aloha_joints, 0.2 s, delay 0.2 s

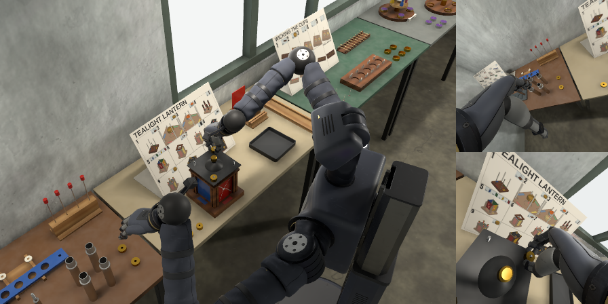R joints 124 35 -124 116 73 -75 107, 530 -170 187, -1 0 -100, 90 -43 -1, 17, tips 17 29 124, 24 60 126, 6 61 125, -10 40 62, -21 39 56. L joints 67 63 -18 119 76 -113 38, 443 344 347, 0 0 -100, -100 0 0, 96, tips 15 12 123, 21 -106 124, 4 -106 125, -13 -107 122, -28 -104 102. Torso joints 606. Base. Camera -26 826 1287, 32 -64 -70, -90 -44 0
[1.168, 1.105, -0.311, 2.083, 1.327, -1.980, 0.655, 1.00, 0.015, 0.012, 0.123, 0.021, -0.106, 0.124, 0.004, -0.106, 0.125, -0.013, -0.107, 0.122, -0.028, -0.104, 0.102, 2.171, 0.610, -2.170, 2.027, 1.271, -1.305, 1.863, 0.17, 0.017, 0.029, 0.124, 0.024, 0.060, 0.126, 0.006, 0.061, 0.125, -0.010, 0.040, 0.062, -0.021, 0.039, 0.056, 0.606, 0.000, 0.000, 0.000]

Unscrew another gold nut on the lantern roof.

[1.168, 1.105, -0.311, 2.085, 1.327, -1.981, 0.656, 1.00, 0.015, 0.012, 0.123, 0.021, -0.106, 0.124, 0.004, -0.106, 0.125, -0.013, -0.107, 0.122, -0.028, -0.104, 0.102, 2.170, 0.864, -2.189, 2.044, 1.326, -0.834, 0.954, 0.02, 0.015, 0.041, 0.121, 0.023, 0.053, 0.123, 0.006, 0.055, 0.123, -0.010, 0.041, 0.058, -0.021, 0.040, 0.053, 0.606, 0.000, 0.000, -0.001]
